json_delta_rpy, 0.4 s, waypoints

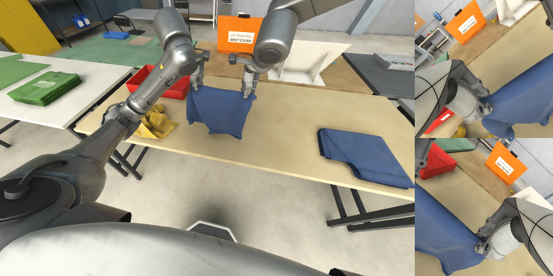R 618 -23 275, 0 -1 -100, 100 9 0, 4, tips 16 33 135, 26 51 135, 9 54 137, -11 52 131. L 624 170 274, 1 1 -100, -100 8 -1, 3, tips 16 -35 134, 25 -54 136, 8 -56 137, -11 -53 132. Base. Head 13 52. Camera 130 18 587, 60 14 -79, 22 -98 0

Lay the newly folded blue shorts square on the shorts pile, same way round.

{"right": {"position": {"x": -16.7, "y": -0.1, "z": 37.4}, "rotation": {"roll": -0.2, "pitch": 1.1, "yaw": 0.2}, "grip": 0.01, "thumb": {"thumb_x": 5.0, "thumb_y": 38.0, "thumb_z": -15.6}, "index": {"index_x": -5.7, "index_y": -17.0, "index_z": -8.7}, "middle": {"middle_x": -3.6, "middle_y": -12.1, "middle_z": -6.7}, "ring": {"ring_x": 0.3, "ring_y": -4.9, "ring_z": -2.4}}, "left": {"position": {"x": -15.4, "y": -0.2, "z": 38.5}, "rotation": {"roll": -0.4, "pitch": 0.3, "yaw": -0.1}, "grip": 0.00, "thumb": {"thumb_x": 4.0, "thumb_y": -32.1, "thumb_z": -13.8}, "index": {"index_x": -5.4, "index_y": 20.3, "index_z": -10.1}, "middle": {"middle_x": -2.2, "middle_y": 12.9, "middle_z": -6.6}, "ring": {"ring_x": 0.1, "ring_y": 1.0, "ring_z": -0.8}}, "base": {"forward": 0.9, "left": 0.0, "turn_left": 0.0}, "head": {"pan": -0.2, "tilt": 0.0}}
